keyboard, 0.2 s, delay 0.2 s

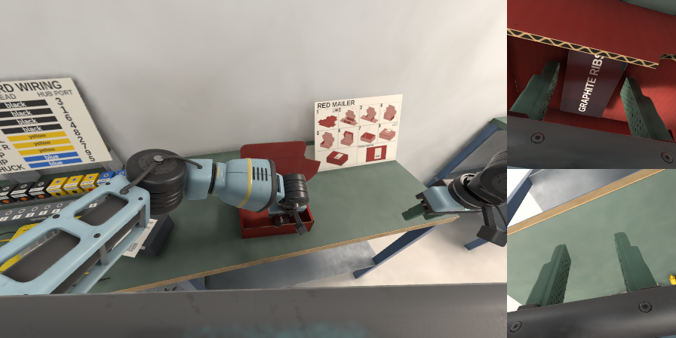R 428 412 243, -1 98 21, -100 -1 -3, 45. L 97 562 338, -3 97 26, -99 0 -12, 62. Base. Head -1 45. Camera 588, 0 71 71, 100 0 0

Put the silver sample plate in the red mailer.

L> a12 r45 s3 q2
